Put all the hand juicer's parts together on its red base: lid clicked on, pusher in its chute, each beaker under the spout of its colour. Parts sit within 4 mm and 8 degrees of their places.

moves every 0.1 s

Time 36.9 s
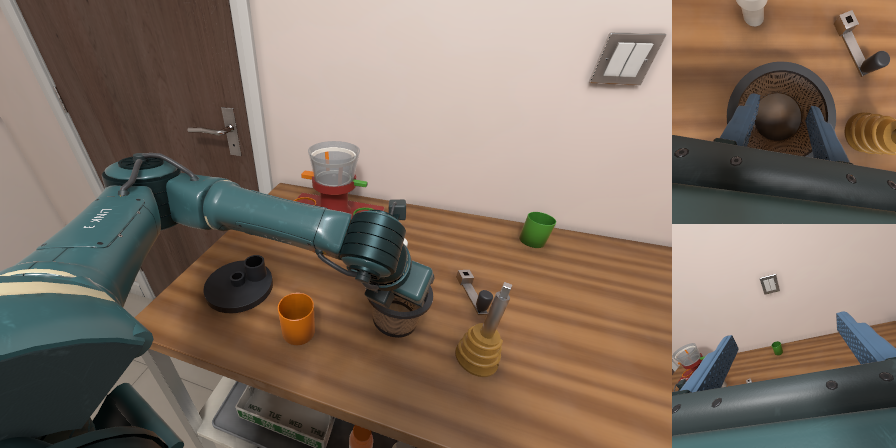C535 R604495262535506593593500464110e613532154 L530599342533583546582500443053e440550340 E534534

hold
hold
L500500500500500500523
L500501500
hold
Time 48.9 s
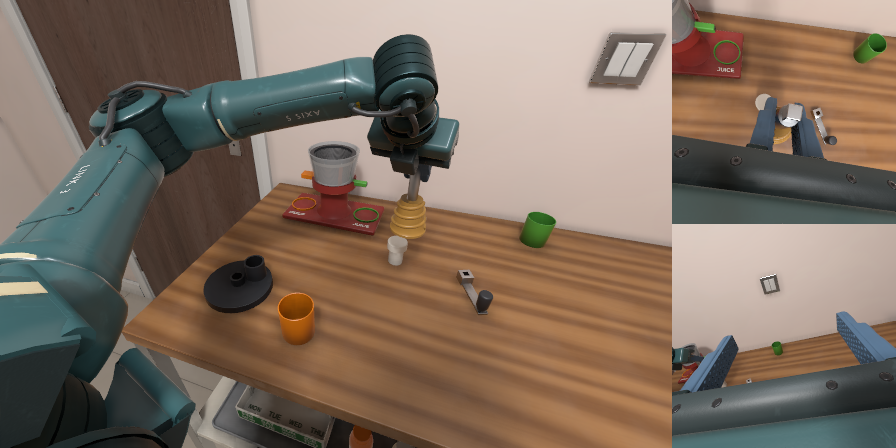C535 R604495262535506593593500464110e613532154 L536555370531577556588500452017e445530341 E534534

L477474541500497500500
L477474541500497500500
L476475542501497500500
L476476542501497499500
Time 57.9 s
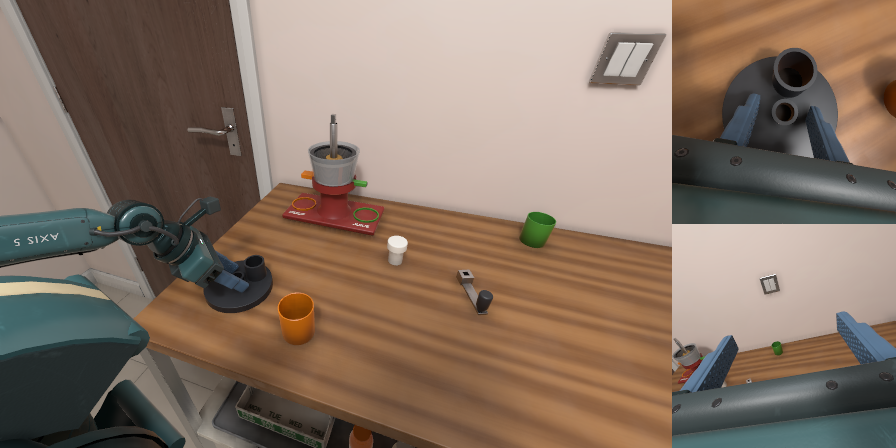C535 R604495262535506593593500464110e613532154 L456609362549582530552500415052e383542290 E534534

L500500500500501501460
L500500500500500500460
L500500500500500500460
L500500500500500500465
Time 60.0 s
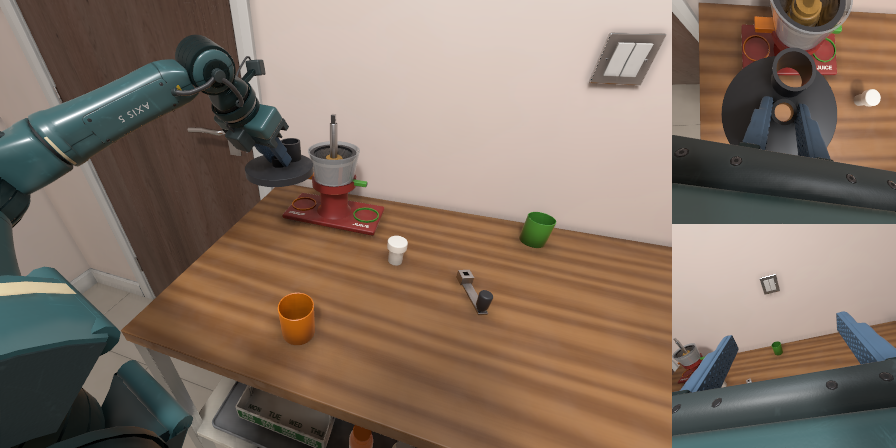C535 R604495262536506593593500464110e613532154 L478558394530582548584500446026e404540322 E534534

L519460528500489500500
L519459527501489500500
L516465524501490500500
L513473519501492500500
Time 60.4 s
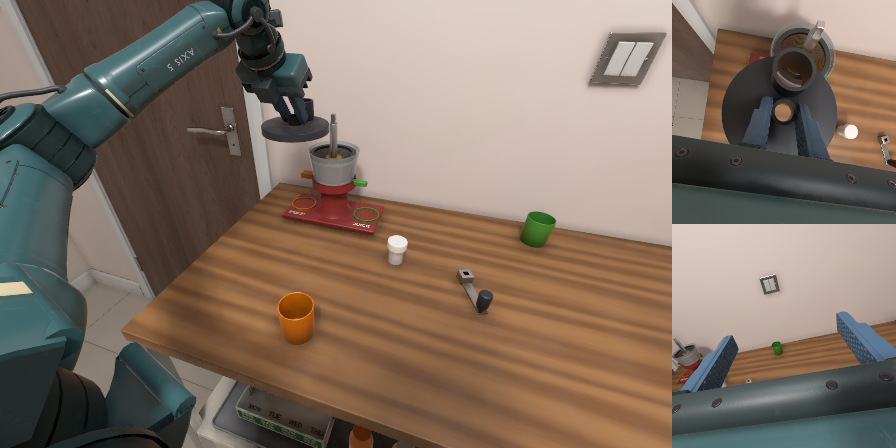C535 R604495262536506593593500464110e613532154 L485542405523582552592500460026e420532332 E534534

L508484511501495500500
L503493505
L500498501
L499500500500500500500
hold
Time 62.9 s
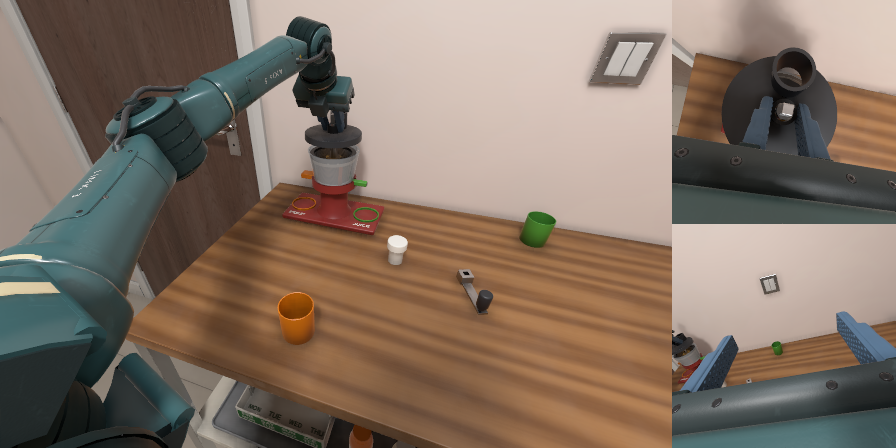C535 R604495262535506593593500464110e613532154 L503557428520582553593501464026e449532341 E534534

L500518500
L500514500
L500512499
L500510500
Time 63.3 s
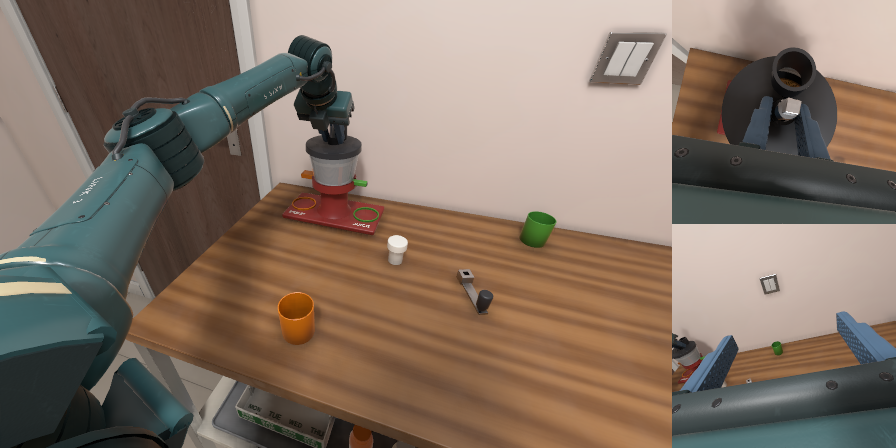C535 R604495262535506593593500464110e613532154 L504563428520582553593501464026e448536342 E534534

L500509500
L500506500
hold
hold
L500502500
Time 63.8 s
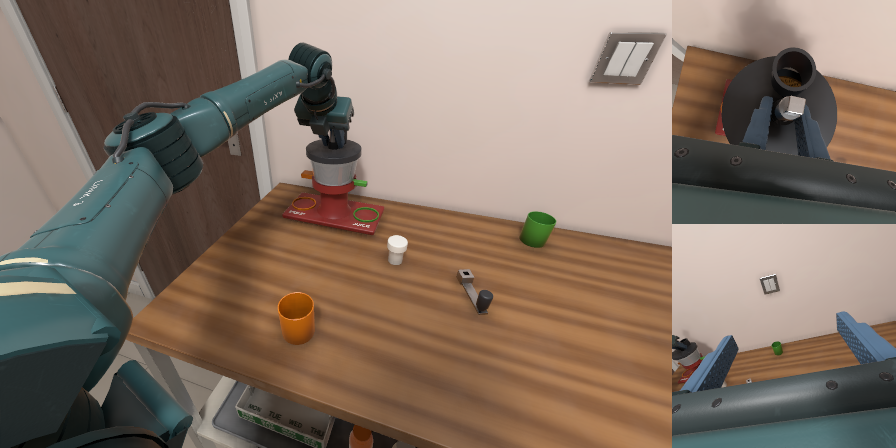C535 R604495262535506593593500464110e613532154 L504565428520582553593500464026e447537342 E534534

L500505501
L500507501
L500510502
L500512503
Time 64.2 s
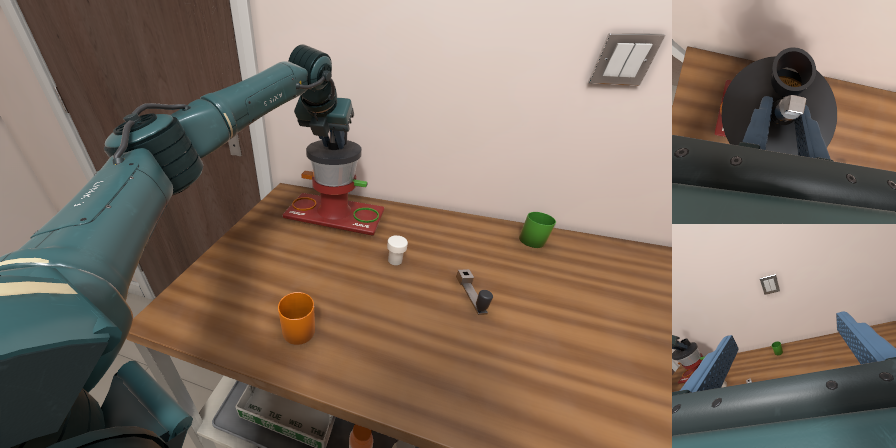C535 R604495262535506593593500464110e613532154 L504565429521582554593500464026e447537342 E534534

L500514503
L500515503
L500514503
L500509502498500501500
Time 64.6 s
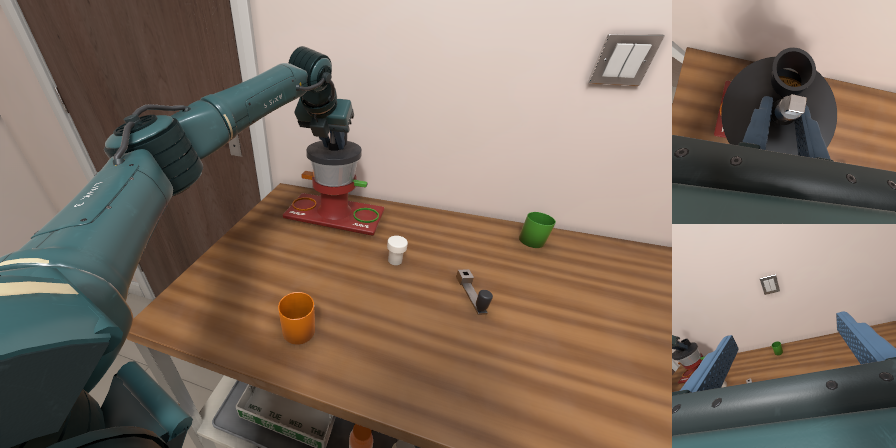C535 R604495262535506593593500464110e613532155 L504565429521581554593500464026e447538342 E534534

L500504502
L500499501
L499495500
L500494500
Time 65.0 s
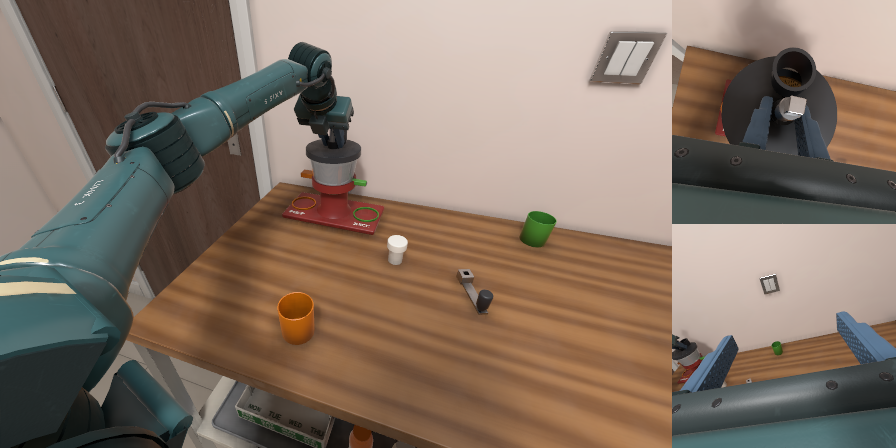C535 R604495262535506593593500464110e613532154 L503565429520583553593500464026e447537341 E534534

L500494499
hold
hold
hold
L500500500
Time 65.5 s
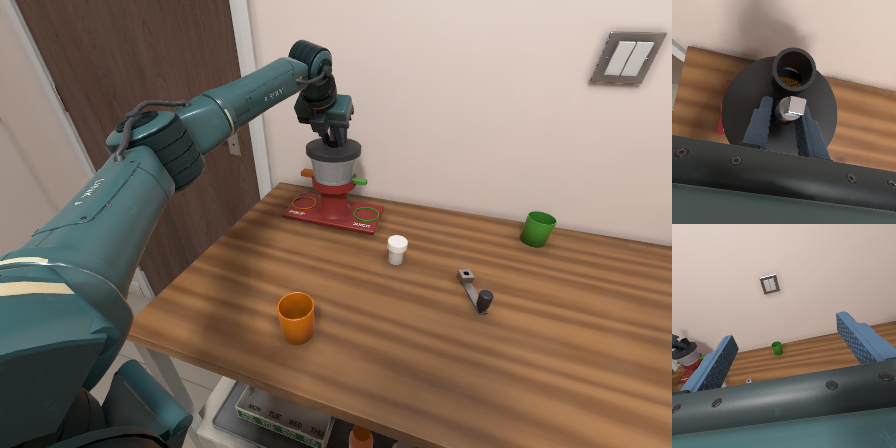C535 R604495262536506593593500464110e613532154 L503564429520583553593500464026e448536341 E534534

L500503500500500500518
hold
hold
hold
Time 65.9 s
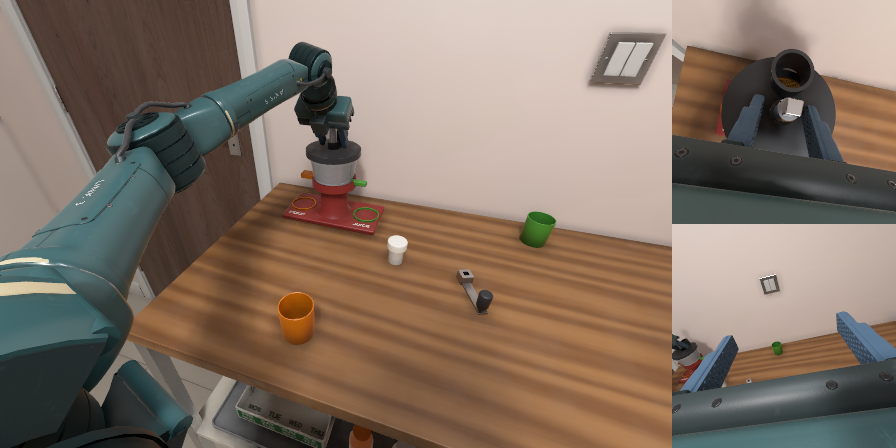C535 R604495262535506593593500464110e613532154 L504565429520583553593500464044e448537342 E534534

L499500499
L497491493
L496481487500500500522
L498476480
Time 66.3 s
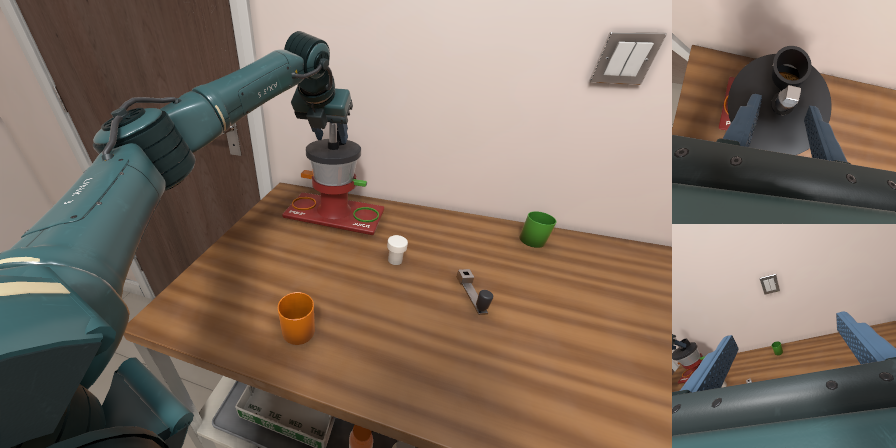C535 R604495262535506593593500464110e613532154 L502560425520583553593500464054e445536341 E534534

L503477475501500500500
L513484468502500499500
L524492463502500499500e488496496
L532498460502500499500
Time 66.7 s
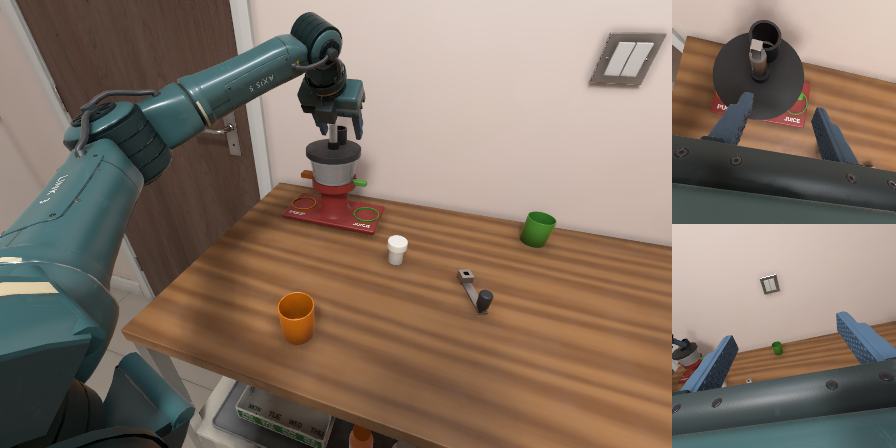C535 R604495262535506593593500464110e613532154 L509554411521580556593500464066e439533340 E534534

L533503459503499499500
L533512460503499498500
L530520464503500498500
L527530468503500499500
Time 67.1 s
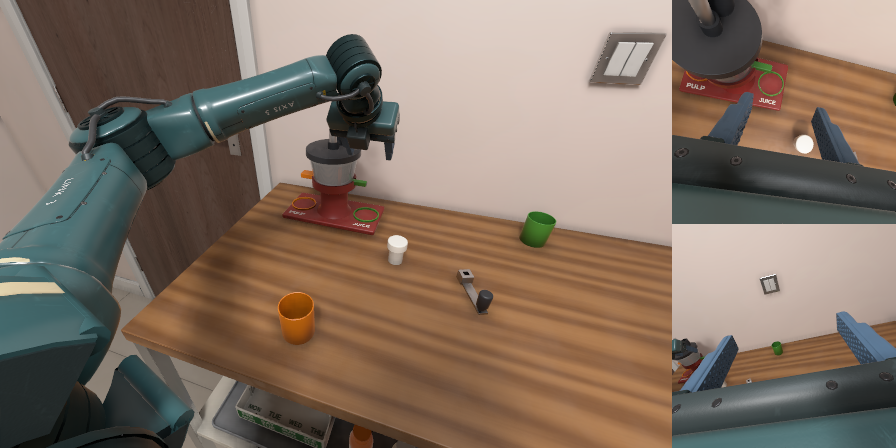C535 R604495262535506593593500464110e613532154 L522560394522577560594500465066e439535340 E534534

L523536472503500499500
L520541476503500499500
L518544478503500499500
L517545479503500499500
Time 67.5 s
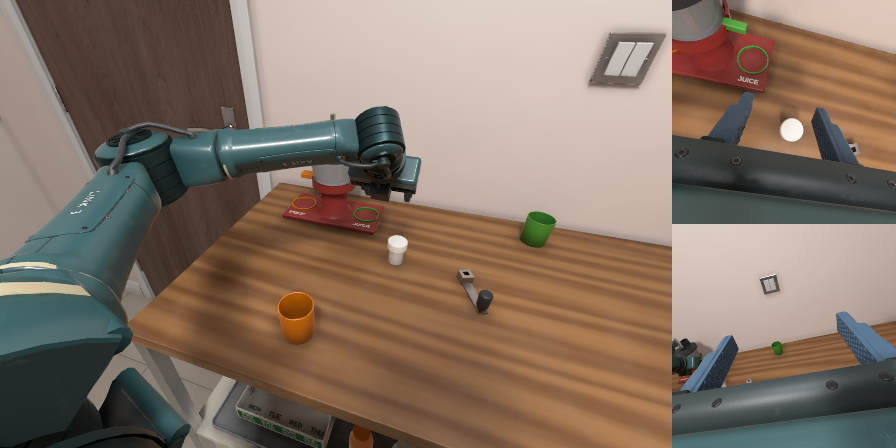C535 R604495262535506593593500464110e613532154 L530577384523574564594500466066e442542341 E534534

L516543480503500499500e511514502
L513535484503500499500
L509524489502500499500
L505514494
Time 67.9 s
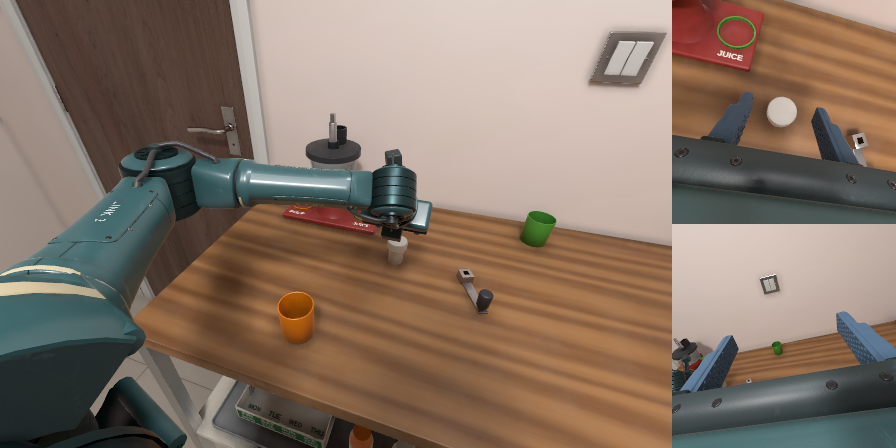C535 R604494262535506593593500464110e612531154 L535591377524571566594500466066e446547342 E534534

hold
L500500500
hold
L500501500
L501509503
L502518507501500500500
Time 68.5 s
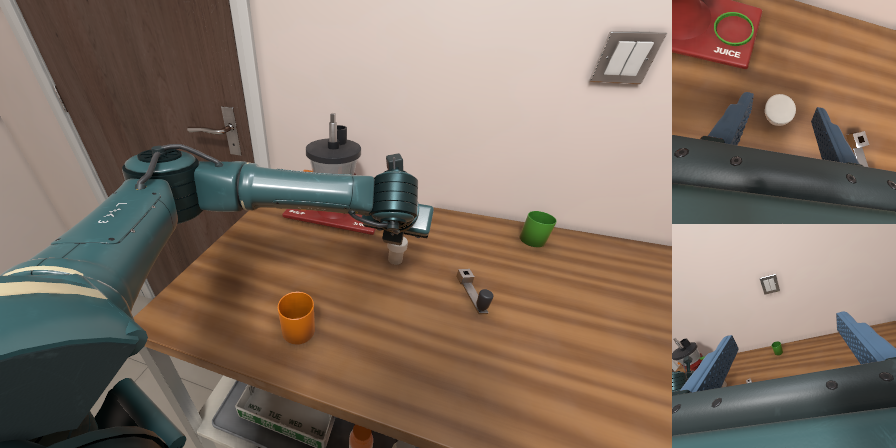C535 R604494262535506593593500464110e613531154 L535592378524571566594500466066e447548342 E534534

L502523508
L502523507
L502521506
L502518505
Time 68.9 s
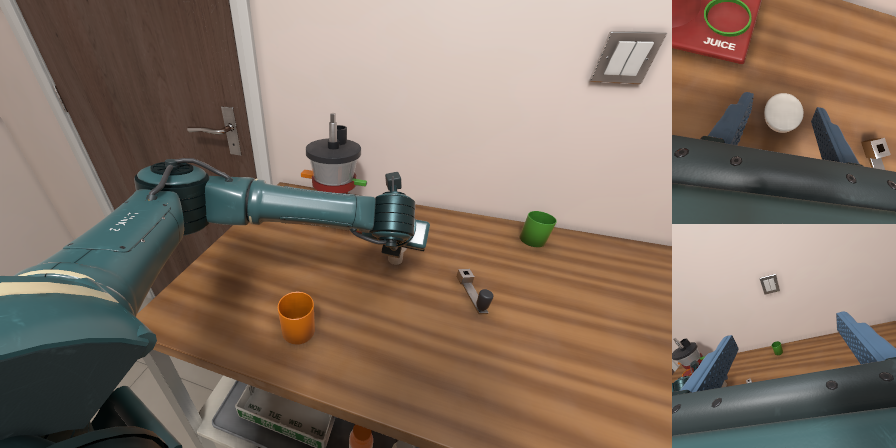C535 R604494262535506593593500464110e613531154 L536602381524571567594500466066e449553341 E534534

L501510503
hold
hold
L500500500500500500460
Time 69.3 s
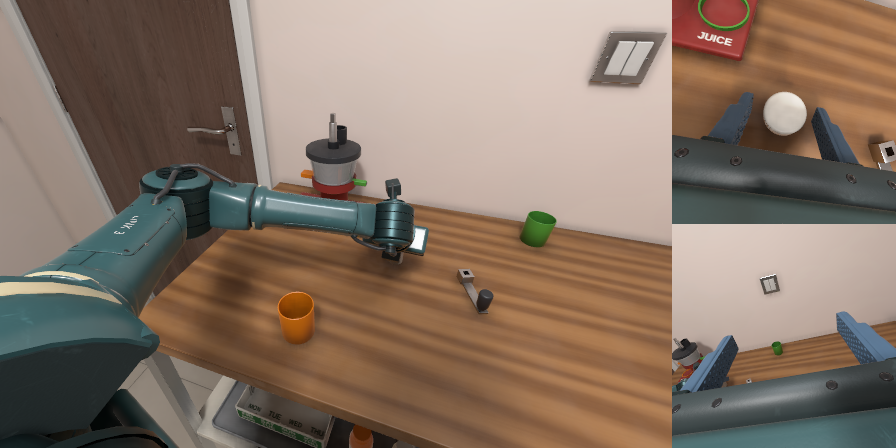C535 R604494262535506593593500464110e613531154 L537604381524571567594500466066e449554341 E534534

L500500500500500500460
L500500500500500500460
L500500500500500500460
L500500500500500500460
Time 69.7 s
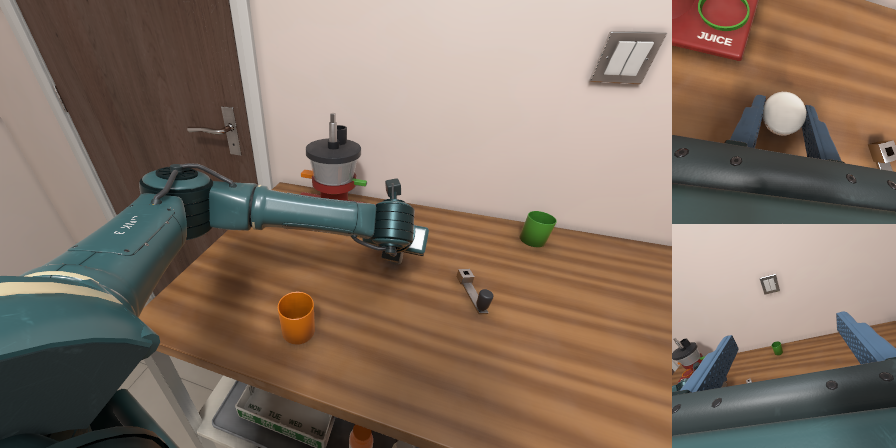C535 R604494262535506593593500464110e613531154 L537604381524571567594500466040e449554341 E534534

L500500500500500500490
L500498500500500500490
L499489502500500500490
L498477505
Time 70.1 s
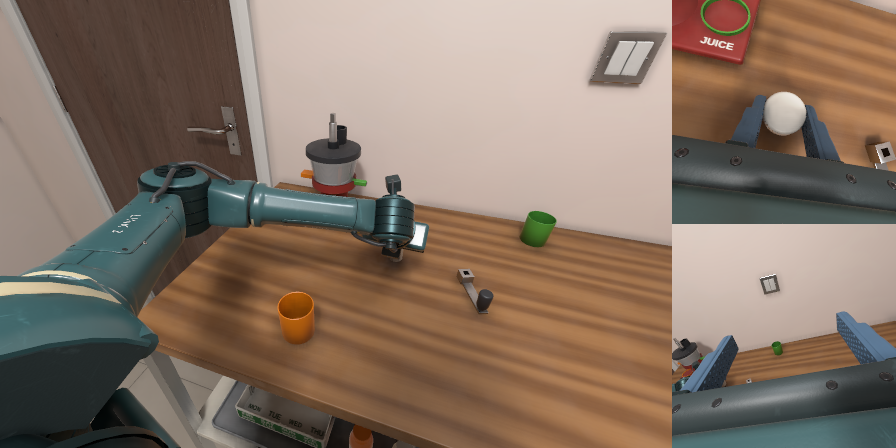C535 R604494262535506593593500464110e612531154 L536601382524571567594500466040e449553341 E534534

L496466513500501500500
L494460522500503500500e490480500
L492457528500504500500e490478500
L491456530500504499500e492480500
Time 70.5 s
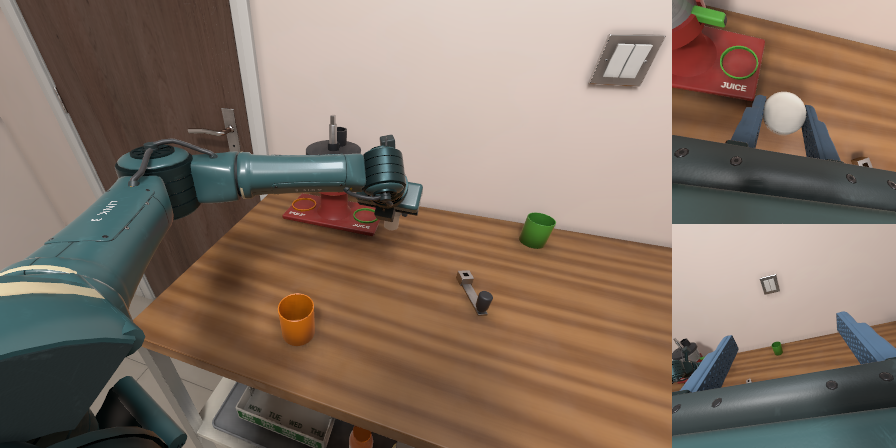C535 R604495262535506593593500464110e613532154 L534585392527571566593500462040e445546342 E534534

L491457529500503500500
L491455530500503500500
L491456530500504500500
L491456530500504500500
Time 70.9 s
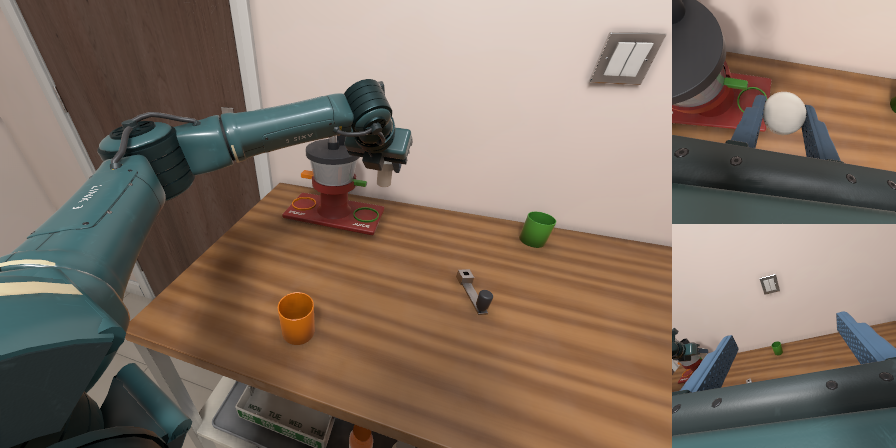C535 R604495262536506593593500464110e613532154 L530566404530571564590500457040e444539341 E534534

L491456530501504500500
L491457531501503500500
L490462534500503499500
L488470537500504500500
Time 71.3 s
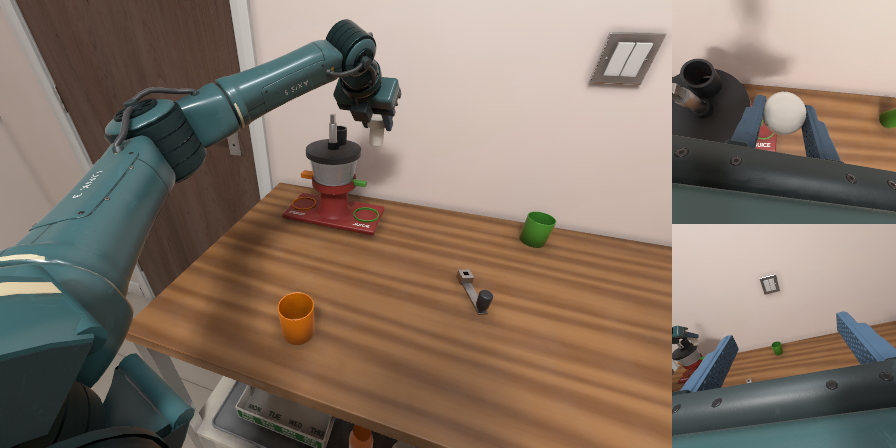C535 R604495262536506593593500464110e613532154 L526549419534571562588499452040e449533342 E534534

L489481534501503500500
L492492526501502500500
L495498515
hold
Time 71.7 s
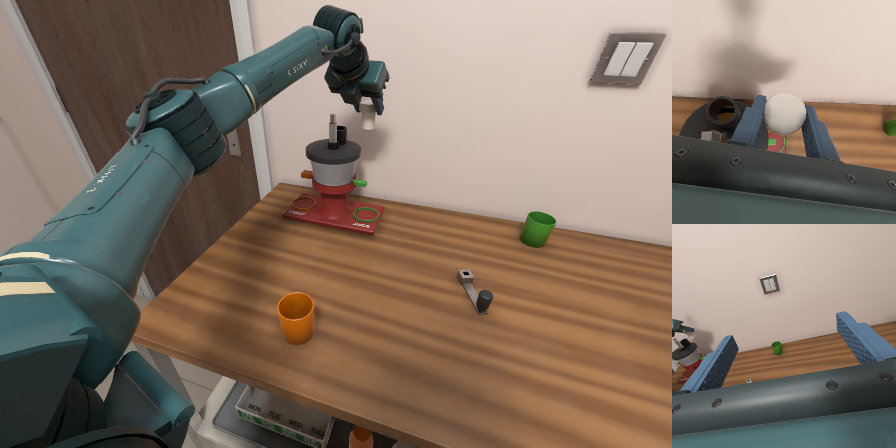C535 R604495262536506593593500464110e613532154 L524545428536571561586500450040e456531341 E534534

hold
hold
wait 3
L500501500
hold
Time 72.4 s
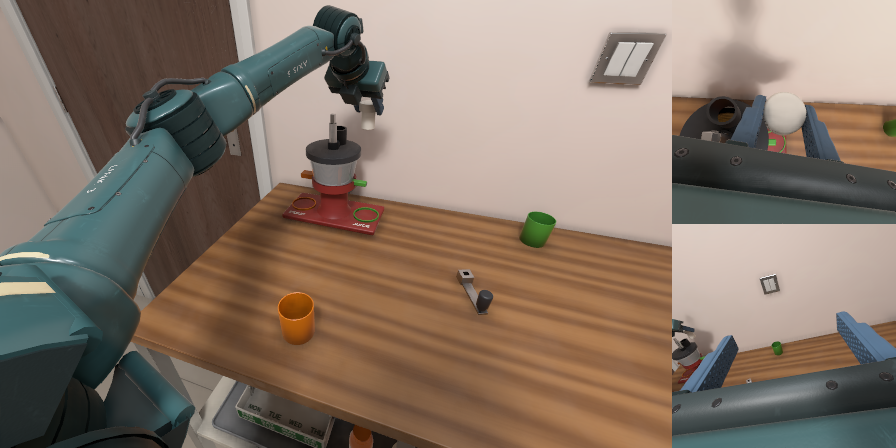C535 R604495262535506593593500464110e613532154 L524546428536570561587500450040e456531342 E534534

hold
hold
L489500506498500501500
L477500513496500502500
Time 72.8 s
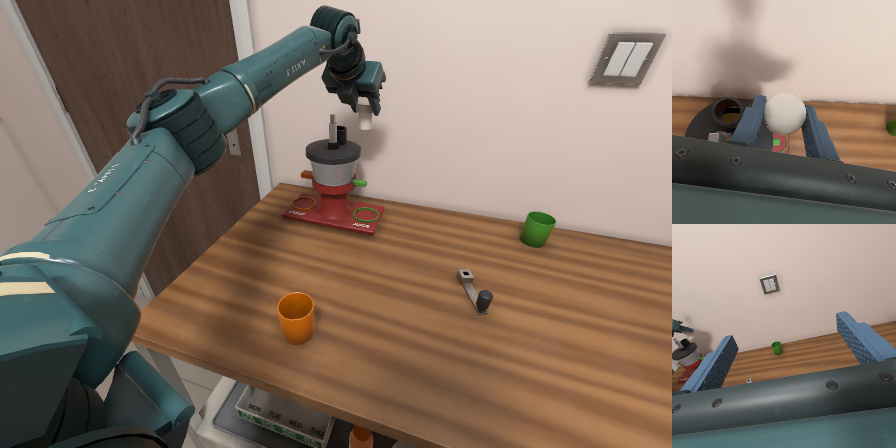C535 R604495262535506593593500464110e613532154 L520546430535572560587500450040e456531342 E534534

L470500518495500503500
L469501519495500503500
L475505515496500502500
L481508510497500502500
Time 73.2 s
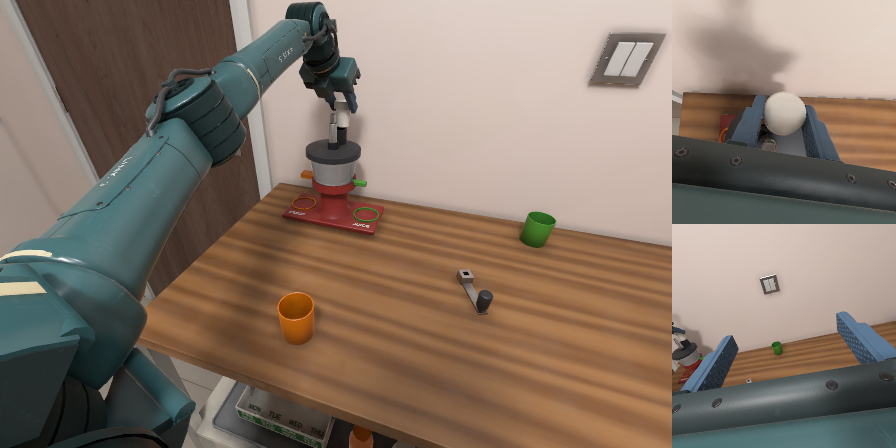C535 R604495262536506593593500464110e613532154 L509547437533577555586499449040e462527341 E534534

L490511505
L496512502
L499509501
hold
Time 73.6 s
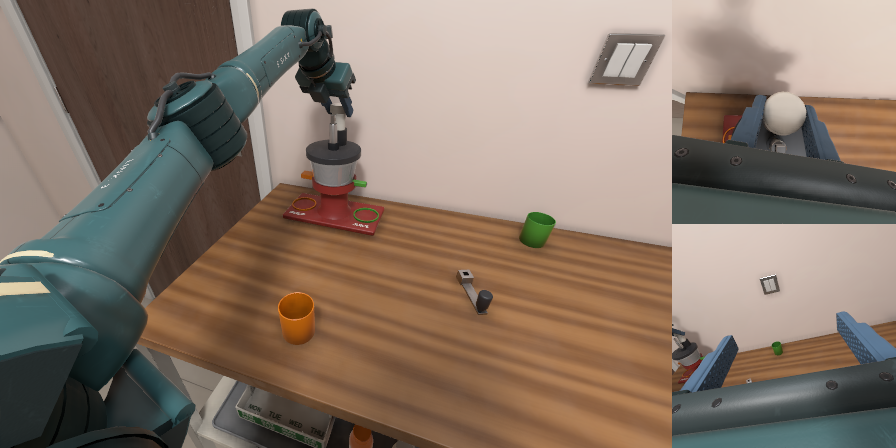C535 R604495262535506593593500464110e613532154 L508549438533577555586499449040e463528341 E534534

hold
L500501501
L502493499
L512490494501500500500
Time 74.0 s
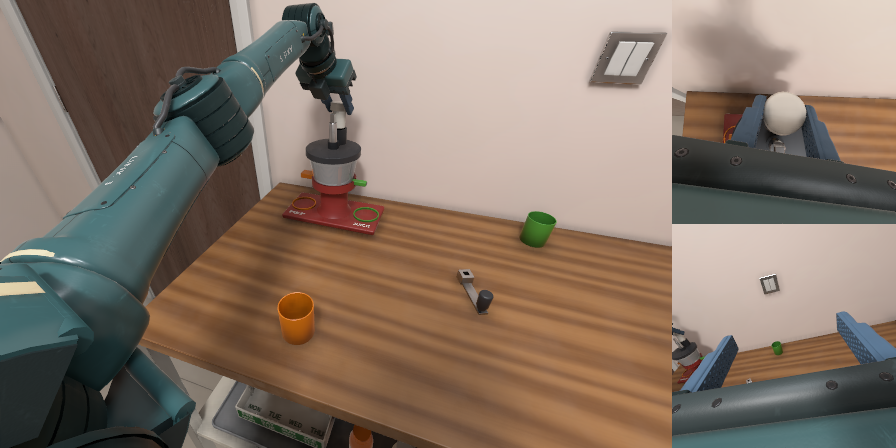C535 R604495262535506593593500464110e613532154 L508547437532578554586500449040e465527340 E534534

L522491487504500498500
L527497484505500497500
L528500483505500497500
L526500484504500497500
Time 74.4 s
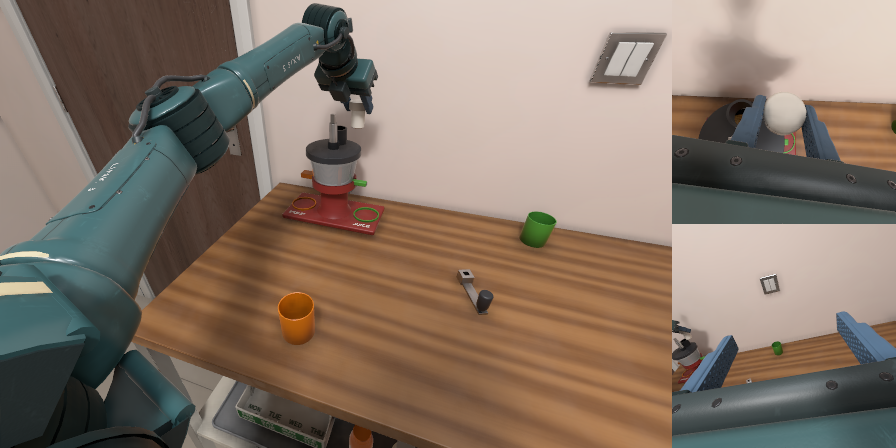C535 R604495262535506593593500464110e613532154 L519546430535572560586500450040e457530341 E534534

L520499487503500498500
L511499493
L504500498
hold
